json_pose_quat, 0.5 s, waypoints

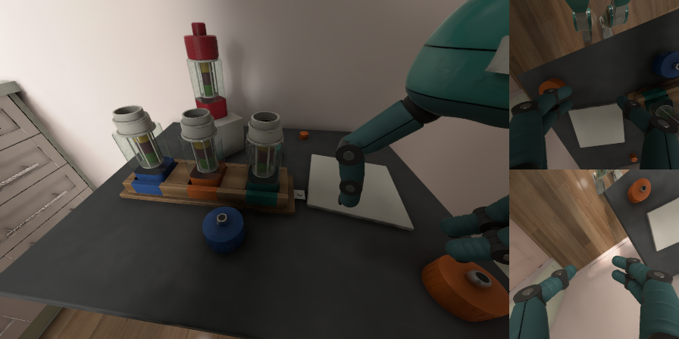R 415 -373 230, 2 3 -100, 35 94 4, 51, tips 0 -35 145, 12 34 147, -12 34 146. L 317 -62 119, 0 0 -100, 18 98 0, 64, tips 0 42 146, 12 -40 147, -12 -40 147. Base. Head 20 40. Camera 188 29 244, 72 26 -64, 34 -94 0
{"right": {"position": [0.415, -0.373, 0.230], "rotation": [0.008, 0.177, 0.984, 0.017], "gripper": 0.051, "thumb": [0.000, -0.035, 0.145], "index": [0.012, 0.034, 0.147], "middle": [-0.012, 0.034, 0.146]}, "left": {"position": [0.317, -0.062, 0.119], "rotation": [0.001, -0.090, -0.996, 0.001], "gripper": 0.064, "thumb": [0.000, 0.042, 0.146], "index": [0.012, -0.040, 0.147], "middle": [-0.012, -0.040, 0.147]}, "base": [0.000, 0.000, 0.000], "head": [0.350, 0.699]}

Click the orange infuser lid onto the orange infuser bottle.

{"right": {"rotation": [0.008, 0.177, 0.984, 0.018], "gripper": 0.052, "middle": [-0.012, 0.034, 0.147]}, "left": {"position": [0.325, -0.167, 0.069], "rotation": [-0.005, -0.079, -0.997, -0.001], "gripper": 0.065, "middle": [-0.012, -0.041, 0.147]}}
